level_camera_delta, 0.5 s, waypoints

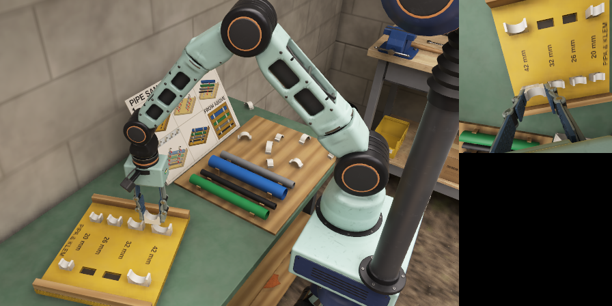R -187 840 820, 0 100 0, -99 0 14, 43. Base. Camera 943, 1 61 79, 100 -2 0

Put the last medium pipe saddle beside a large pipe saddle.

R432513397499506501491
